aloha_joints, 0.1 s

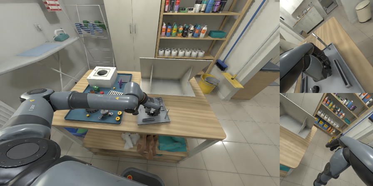R joints 6 81 52 103 -94 111 -172, 380 -419 371, 1 0 -100, 100 0 1, 96, tips 17 -13 122, 29 106 123, 6 107 125, -18 107 121. L joints 48 64 -63 134 60 -49 12, 446 24 25, 4 -3 -100, -37 93 -4, 10, tips 17 -32 123, 25 -60 124, 6 -59 125, -14 -43 56. Torso joints 595. Base. Head 15 45. Camera 129 20 512, 68 18 -71, 25 -97 0
[0.833, 1.118, -1.103, 2.337, 1.041, -0.855, 0.216, 0.10, 0.017, -0.032, 0.123, 0.025, -0.060, 0.124, 0.006, -0.059, 0.125, -0.014, -0.043, 0.056, 0.108, 1.413, 0.908, 1.806, -1.641, 1.943, -3.007, 1.00, 0.017, -0.013, 0.122, 0.029, 0.106, 0.123, 0.006, 0.107, 0.125, -0.018, 0.107, 0.121, 0.595, 0.000, 0.000, 0.000, 0.254, 0.790]

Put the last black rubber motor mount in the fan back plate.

[0.831, 1.118, -1.103, 2.337, 1.040, -0.853, 0.216, 0.12, 0.017, -0.031, 0.123, 0.025, -0.060, 0.124, 0.006, -0.059, 0.124, -0.013, -0.043, 0.056, 0.108, 1.413, 0.907, 1.806, -1.641, 1.943, -3.007, 1.00, 0.017, -0.013, 0.122, 0.029, 0.106, 0.124, 0.006, 0.107, 0.125, -0.018, 0.107, 0.121, 0.595, 0.000, 0.000, 0.000, 0.255, 0.790]
